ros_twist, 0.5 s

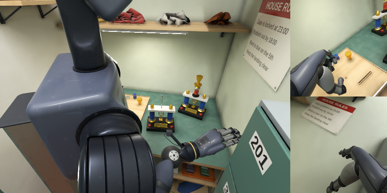R 469 -83 1138, 84 -2 -54, 54 -2 84, 96, tips 15 -12 123, 21 106 124, 4 106 125, -13 107 122, -28 104 102. L 160 600 992, 30 -5 -95, -72 -67 -19, 28, tips 16 -17 107, 16 -77 107, 6 -44 74, -10 -40 66, -22 -39 59. Base. Camera 78 -360 1602, 24 80 -55, 96 -29 -1

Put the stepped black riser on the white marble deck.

right_twist: {linear: {x: 0.000, y: 0.000, z: 0.000}, angular: {x: 0.00, y: 0.00, z: 0.00}}
right_gripper: {position: 0.096}
right_thumb: {thumb_x: 0.000, thumb_y: 0.000, thumb_z: 0.000}
right_index: {index_x: 0.000, index_y: 0.000, index_z: 0.000}
right_middle: {middle_x: 0.000, middle_y: 0.000, middle_z: 0.000}
right_ring: {ring_x: 0.000, ring_y: 0.000, ring_z: 0.000}
right_little: {little_x: 0.000, little_y: 0.000, little_z: 0.000}
left_twist: {linear: {x: -0.098, y: 0.084, z: -0.068}, angular: {x: -0.14, y: -0.10, z: 0.70}}
left_gripper: {position: 0.028}
left_thumb: {thumb_x: 0.000, thumb_y: 0.000, thumb_z: 0.000}
left_index: {index_x: 0.000, index_y: 0.000, index_z: 0.000}
left_middle: {middle_x: 0.000, middle_y: 0.000, middle_z: 0.000}
left_ring: {ring_x: 0.000, ring_y: 0.000, ring_z: 0.000}
left_little: {little_x: 0.000, little_y: 0.000, little_z: 0.000}
cmd_vel: {linear: {x: 0.000, y: 0.000}, angular: {z: 0.000}}
